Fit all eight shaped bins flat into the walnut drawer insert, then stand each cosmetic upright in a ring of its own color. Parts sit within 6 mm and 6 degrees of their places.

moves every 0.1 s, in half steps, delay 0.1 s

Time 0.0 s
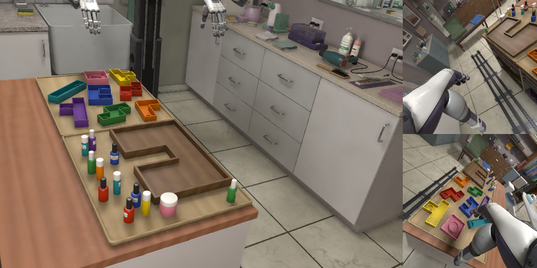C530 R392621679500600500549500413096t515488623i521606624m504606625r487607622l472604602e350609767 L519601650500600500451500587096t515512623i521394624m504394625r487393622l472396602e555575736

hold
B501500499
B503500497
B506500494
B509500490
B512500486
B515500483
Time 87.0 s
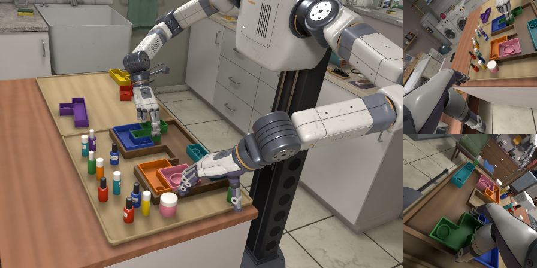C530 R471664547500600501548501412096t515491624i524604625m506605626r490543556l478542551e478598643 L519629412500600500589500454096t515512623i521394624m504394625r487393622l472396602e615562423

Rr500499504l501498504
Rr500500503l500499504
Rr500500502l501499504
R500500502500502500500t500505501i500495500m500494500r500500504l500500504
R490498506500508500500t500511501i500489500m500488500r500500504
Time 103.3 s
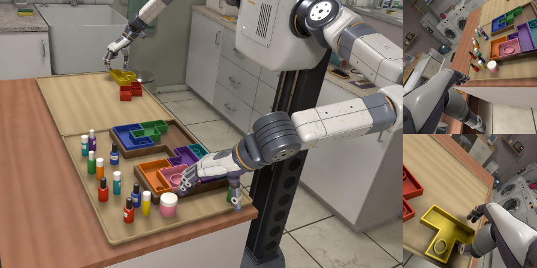C530 R419663676500600500414500448059t515510625i524584625m507584625r490541566l479539560e491556675 L519629412500600500589500454096t515512623i521394624m504394625r487393622l472396602e615562423

R496522499
R498528500
R500526500e488522491
R500516500e497512495
Re500506500
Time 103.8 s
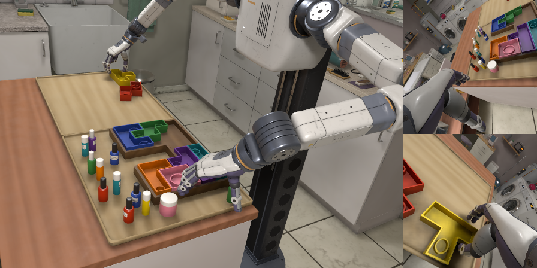C530 R418668676499600500415499448059t515510625i524584625m507584625r490541566l479539560e488559672 L519629412500600500589500454096t515512623i521394624m504394625r487393622l472396602e615562423

hold
hold
Rt500505500i500495500m499495500
hold
Ri500495500m500495500
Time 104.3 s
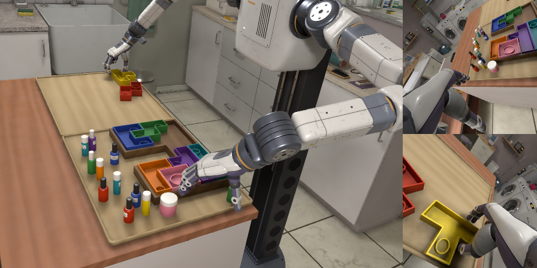C530 R418668676499600500415499448057t515511625i524583625m507583625r490541566l479539560e488560672 L519629412500600500589500454096t515512623i521394624m504394625r487393622l472396602e615562423

Rt500504500i500495500m500495500
Rt500504500i500495500m500495500
Rt500504500i500495500m500495500
Rt499500500i499500500m500499500
Rt500511498i499496499m500495498r500500499l500500499
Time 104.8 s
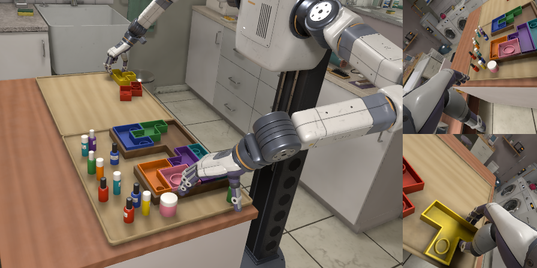C530 R418668676499600500415499448045t515516625i524576625m506576626r490541566l479539560e488560672 L519629412500600500589500454096t515512623i521394624m504394625r487393622l472396602e615562423

Rt501522496i499491499m500490497r500500497l501500497
Rt502529492i499486497m500487495
R500496500r500500497
R500474500t502529492i499484497m499484495r500500497l501500497
R503452497500498500500
R513444483500488500500m499485496r500500497
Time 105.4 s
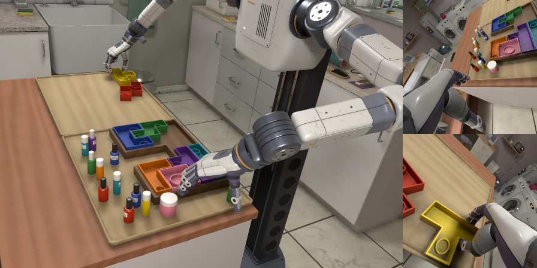C530 R418666676499600500415499448041t515519624i524575625m507575625r490540562l479539556e490559673 L519629412500600500589500454096t515512623i521394624m504394625r487393622l472396602e615562423

R523448465500476500500t503529492i498485497r500500497l500500498
R531466450500468498500
R535486445500464498500
R533496442500460500500r500501498l500501498
R533498442500460500500
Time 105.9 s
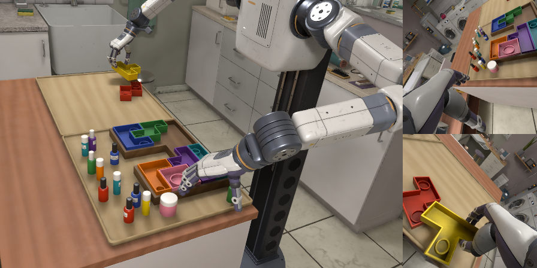C530 R425656666499600501429500430041t515518624i523574625m506574625r490540559l479539553e499552679 L520629412500600500589500454096t515512623i521394624m504394625r487393622l472396602e615562423

R537498443499460498500
R537498443499462498500r499501499l500501499
R537500443500462500500
R535500443500462500500
R535498443500460500500r500501499l500501500
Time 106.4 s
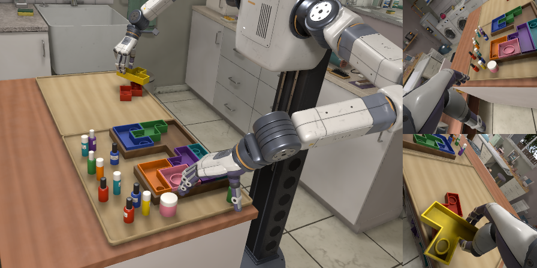C530 R435656651499600501459500409041t515518624i523574625m506574625r490542557l478541551e500551679 L519629412500600500589500454096t515512623i521394624m504394625r487393622l472396602e615562423

R536498441498460500500
R538500442499462498500
R538500442500462498500
R535498443500460500500
R535498443500460500500
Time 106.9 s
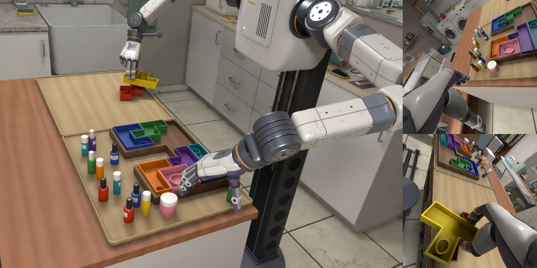C530 R444655635499600501494501400041t515518624i523574625m506574625r490542556l478542551e498552679 L519629412500600500589500454096t515512623i521394624m504394625r487393622l472396602e615562423

R536498441500462498500
R536498441500462498500
R535498443500460500500
R535500443500460500500
R535500443500462498500
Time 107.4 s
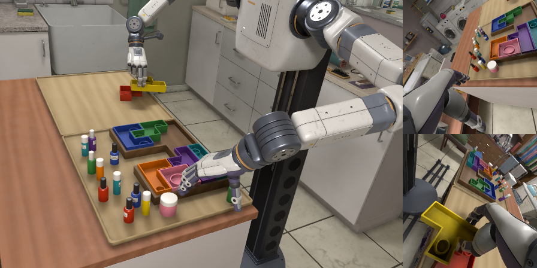C530 R454655620499600501531501405041t515518624i523574625m506574625r490542556l478542551e494554676 L519629412500600500589500454096t515512623i521394624m504394625r487393622l472396602e615562423

R535498443500462498500
R536498441500460500500e466510479
R537498443500462500500e465510475
R535498443500462498500e464512472
R538500442500460498500e458516464
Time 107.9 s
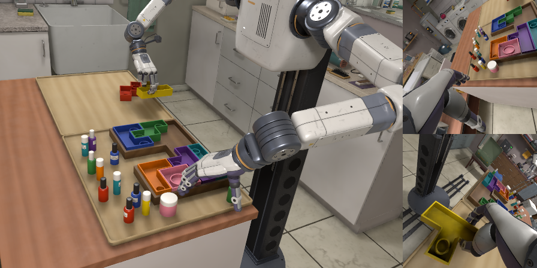C530 R464655604499600501563501422041t515518624i523574625m506574625r490542556l478542551e486557671 L519629412500600500589500454096t515512623i521394624m504394625r487393622l472396602e615562423

R536498441500462498500
R535498443500462500500
R538498442498460500500
R537498443500462498500
R538498442500462498500
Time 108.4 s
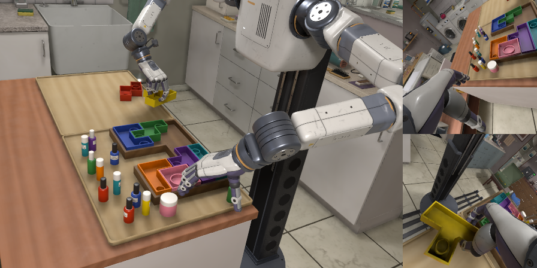C530 R473655589499600500587501450041t515518624i523574625m506574625r490542556l478542551e475562660 L519629412500600500589500454096t515512623i521394624m504394625r487393622l472396602e615562423

R536500441500460500500
R535500443500460500500
R535498443500462500500
R537498443500462500500
R538498442500462500500e464512416
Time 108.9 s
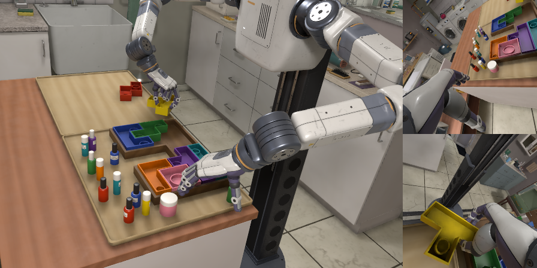C530 R483655573499600500599501485041t515518624i523574625m506574625r490542556l478542551e463567643 L519629412500600500589500454096t515512623i521394624m504394625r487393622l472396602e615562423

R536498441500462500500e466510407
R535498443500462500500
R535500445500462498500
R535500445500462498500
R534500449500466500500
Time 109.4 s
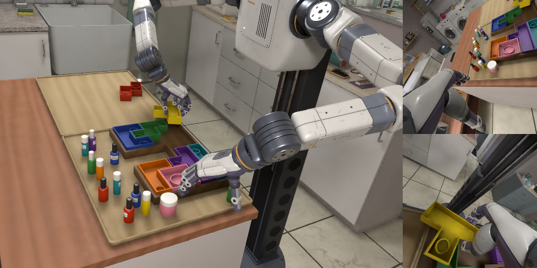C530 R493655558500600500598500521041t515518624i523574625m506574625r490542556l478542551e455571619 L519629412500600500589500454096t515512623i521394624m504394625r487393622l472396602e615562423

R531504450500468500500
R525510459500472500500
R520512470500478500500
R510508484
R503502495500496502500
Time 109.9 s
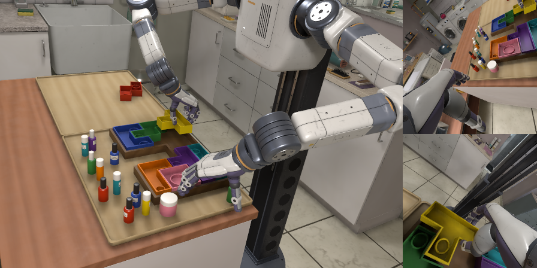C530 R500656546500600500589500546041t515518624i523574625m506574625r490542556l478542551e455575599 L519629412500600500589500454096t515512623i521394624m504394625r487393622l472396602e615562423

hold
R500498502500500500500
hold
R498502500504500501500
R500506498508498502500
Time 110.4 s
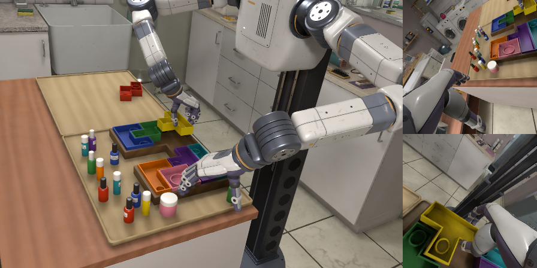C530 R501657545499600500587500549041t515518624i523574625m506574625r490542556l478542551e455575597 L519629412500600500589500454096t515512623i521394624m504394625r487393622l472396602e615562423

R500508498508498502500t502529492m500486497r500501500
R500508500
R500506502
R500504500
R500504500
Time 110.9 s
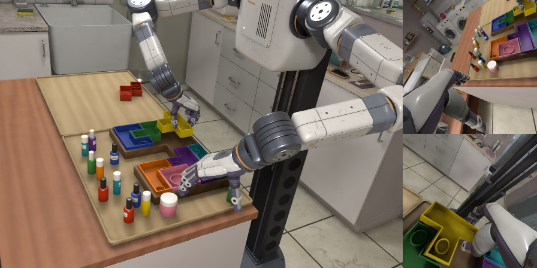C530 R501658545498600505587499550041t515518624i524575625m506574626r490543556l478542551e455576595 L519629412500600500589500454096t515512623i521394624m504394625r487393622l472396602e615562423

R498504500
R498508500
R500510498
R500510500
R500510500
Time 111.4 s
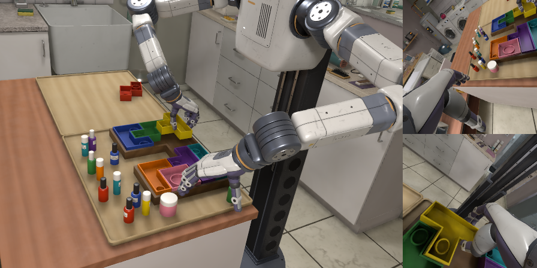C530 R501660545498600505587499550041t515518624i524575625m506574626r490543556l478542551e456577594 L519629412500600500589500454096t515512623i521394624m504394625r487393622l472396602e615562423

R500512500
R500512500
R500510500
R502510500
R501510502
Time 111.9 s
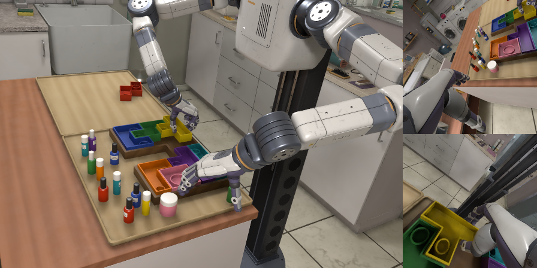C530 R501663545498600505587499550041t515518624i524574625m506574626r490543556l478542551e456579594 L519629412500600500589500454096t515512623i521394624m504394625r487393622l472396602e615562423

R499510506
R499506504
R500502502
hold
R500500502
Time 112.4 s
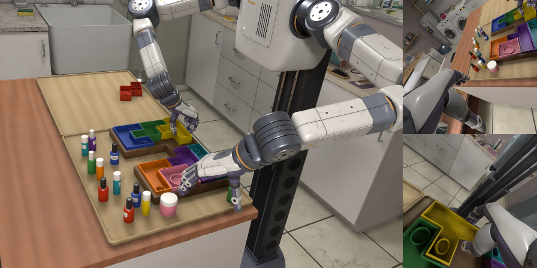C530 R501665546498600505587499550041t515518624i523574625m506574626r490543556l478542551e457580594 L519629412500600500589500454096t515512623i521394624m504394625r487393622l472396602e615562423

Rt502522495i500489498m499489497
Rt501508499i500496499m500496499
R500498502t500499500i500501500m500501500
R500496502t500497500i500503500m500503500
R498492501t500496500i500505500m500505500
R494480507500504500500t501485500i500517500m500517500r500498503l501498502
R490468516500510500500t501475499i500526499m500526499r500499503l501497503
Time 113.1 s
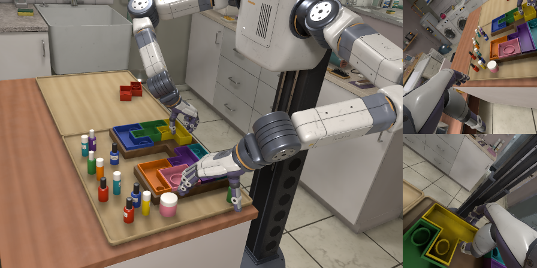C530 R500664546498600505587499550050t514514624i524579625m506579626r490543556l478542551e457579594 L519629412500600500589500454096t515512623i521394624m504394625r487393622l472396602e615562423

R478474531498520500500t501475498i500522499m500525499r500498507l500499504
R464486544498530500500t500485498i500512499l500499503
R457492555500536500500t500494499i500505500r500500504l500500502
R458496557500538500500i500503500r500500502l500500502
R458498557498538500500r500500502l500500502
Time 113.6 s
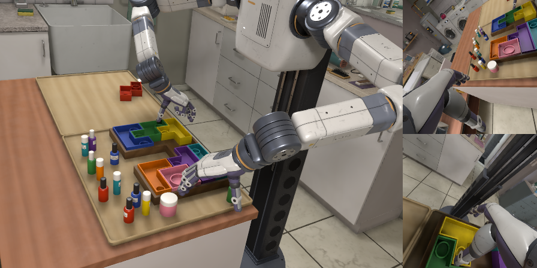C530 R492659557499600504596499527096t515487623i524605624m506606625r490541563l478539556e455574611 L519629412500600500589500454096t515512623i521394624m504394625r487393622l472396602e615562423

R456500557498538500500
R459500556500536502500l500500502e519478579
R459500556500536502500r500499501
R457500555500536500500l501500502
R457500555500536500500
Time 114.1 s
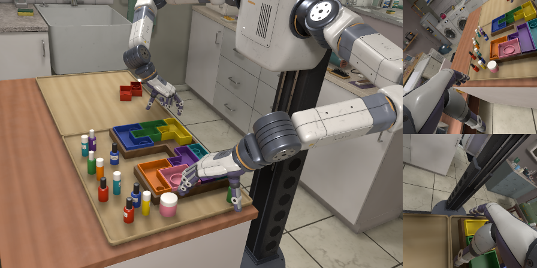C530 R481659572500600503600500492096t515488623i524606624m506606625r490540566l478539559e460569635 L519629412500600500589501454096t515512623i521394624m504394625r487393622l472396602e615562423

R456500557500538502500
R456500557498538501500
R459500556498536500500
R459500556500536500500
R456500557500538502500
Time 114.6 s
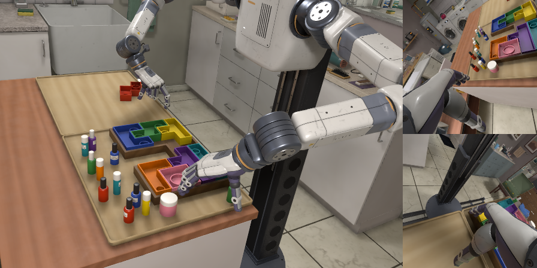C530 R470659587501600502591500458096t515488623i524606624m506606625r490540566l479539560e469565653 L519629412500600500589500454096t515512623i521394624m504394625r487393622l472396602e615562423

R457500555500536502500
R459500556500536502500
R459500556500536502500
R458500557500538500500
R457500555500538500500
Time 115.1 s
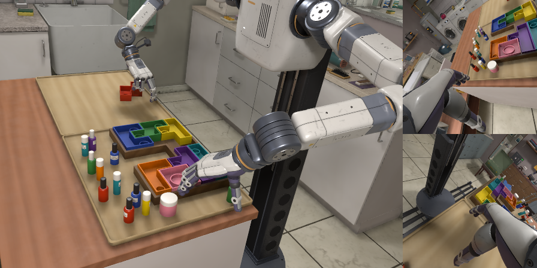C530 R458659602500600501571501430096t515488623i524606624m506606625r490540566l479539560e478562664 L519629412500600500589500454096t515512623i521394624m504394625r487393622l472396602e615562423

R457500555500536502500
R457500555500536502500
R459500554500536502500
R461502554500534502500
R462506552500534502500
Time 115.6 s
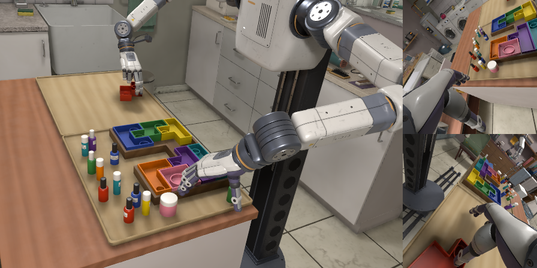C530 R447659617500600500543500410096t515488623i524606624m506606625r490540566l479539560e485559670 L519629412500600500589500454096t515512623i521394624m504394625r487393622l472396602e615562423

R463510546500532500500
R470518538502526500500
R478522528501518502500
R490516516
R497506503500502500500
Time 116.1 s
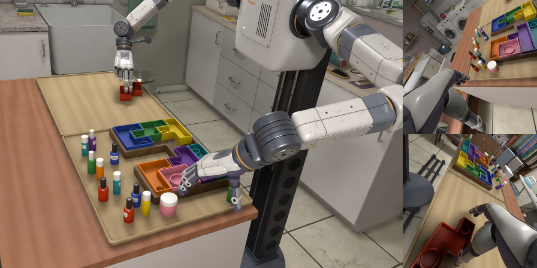C530 R439663628499600501521501402096t515488623i524606624m506606625r490540566l479539560e486559671 L519629412500600500589500454096t515512623i521394624m504394625r487393622l472396602e615562423

hold
hold
R500510500
R498522500498502500500
R498526500
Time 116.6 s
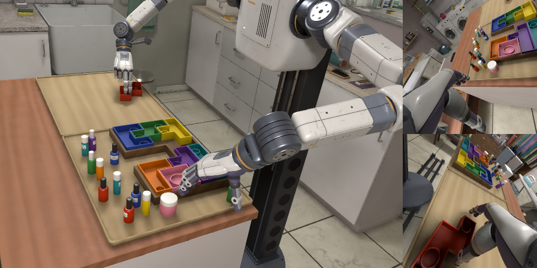C530 R439664627499600500520501402096t515488623i524606624m506606625r490540566l479539560e486560670 L520629412500600500589500454096t515512623i521394624m504394625r487393622l472396602e615562423

R500524500
hold
R500504500
hold
hold
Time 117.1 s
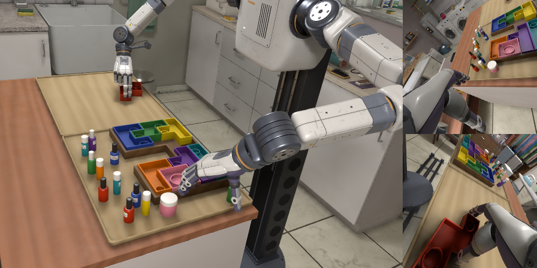C530 R438668628500600500520500402096t515488623i524606624m506606625r490540566l479539560e484563668 L519629412500600500589500454096t515512623i521394624m504394625r487393622l472396602e615562423

Rt500505501i500492501m500494500
Ri500491501
Rt500505501m500494500
Rt500503500i500501500m500494500
Rt500502501m500494501
Rt500504501i500497501m500499501
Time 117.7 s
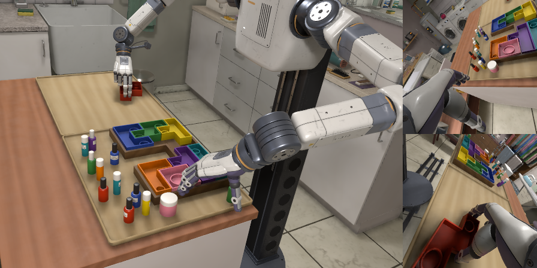C530 R438668627500600500520500402093t515491624i524600625m506599625r490540566l479539560e484563668 L519629412500600500589500454096t515512623i521394624m504394625r487393622l472396602e615562423

Rt500515503i499491502m500495501r500501499l500500499
Rt500527503i499485502m500489500r500500497l500500497
R500496500t501535501i499482501m500484499
R500476500m500484499r500500497
R503454497500498500500t501533501r500500497l501501498
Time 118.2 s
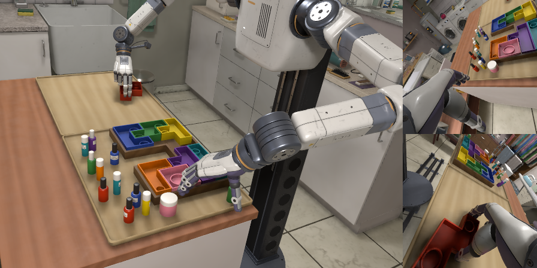C530 R438668627500600500520500402089t515494624i524598625m506598625r490540563l479539557e484562668 L519629412500600500589500454096t515512623i521394624m504394625r487393622l472396602e615562423

R515444481500488500500r500500497l501501498
R527446459500478498500r500500497l501501498
R535464443500470498500r500500497l500500498
R542482434500464498500
R545494431501462496500r500501497l500500498e474504481
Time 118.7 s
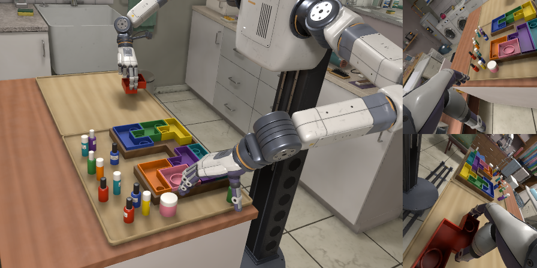C530 R445656618500600500537500407089t515494624i524598625m506598625r491540559l479540554e487558672 L520629412500600500589500454096t515512623i521394624m504394625r487393622l472396602e615562423

R543498430501462496500e469504476
R543498428500460498500
R547498429500462498500r499501499l500501499
R545496431500464498500
R545496431501462496500
